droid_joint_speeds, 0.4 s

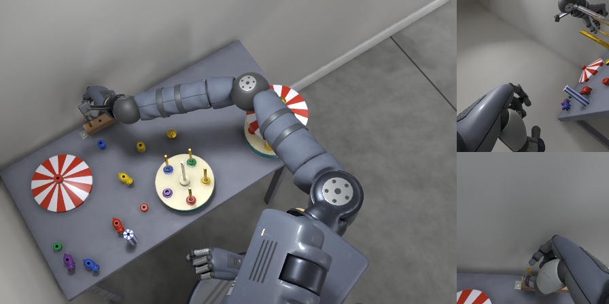R joints 81 23 -98 68 42 -47 113, 752 -86 930, 29 46 -84, 84 -54 0, 8, tips 15 30 124, 16 63 126, 7 43 74, -10 40 66, -22 39 59. L joints -21 -2 -75 112 -115 -105 57, 240 44 930, 51 61 -60, -63 -21 -75, 25, tips 16 -19 107, 17 -75 107, 6 -43 74, -10 -40 66, -21 -39 59. Torso joints 711. Base. Camera 104 154 2216, 19 -30 -94, -77 -63 4

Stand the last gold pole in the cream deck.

[-0.05, -0.09, -0.01, -0.14, -0.06, -0.02, 0.10, 0.92, 0.000, 0.000, 0.000, 0.000, 0.000, 0.000, 0.000, 0.000, 0.000, 0.000, 0.000, 0.000, 0.000, 0.000, 0.000, 0.00, 0.00, 0.00, 0.01, 0.00, 0.00, 0.00, 0.74, 0.000, 0.000, 0.000, 0.000, 0.000, 0.000, 0.000, 0.000, 0.000, 0.000, 0.000, 0.000, 0.000, 0.000, 0.000, -0.002, 0.000, 0.000, 0.000]
